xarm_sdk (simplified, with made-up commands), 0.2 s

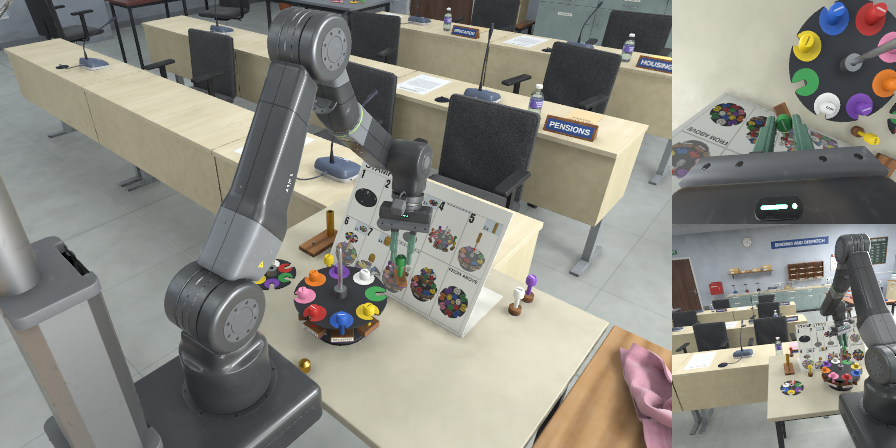R 516 -22 160, -21 -11 -97, -49 87 1, 24. Base. Camera -223 -562 850, 59 59 -55, 70 -71 -2
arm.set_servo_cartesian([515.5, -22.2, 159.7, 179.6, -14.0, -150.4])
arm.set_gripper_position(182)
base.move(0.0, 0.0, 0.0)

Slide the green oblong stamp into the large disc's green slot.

arm.set_servo_cartesian([488.6, -45.6, 143.1, 180.2, -13.9, -151.9])
arm.set_gripper_position(2)
base.move(0.1, -0.1, 0.0)
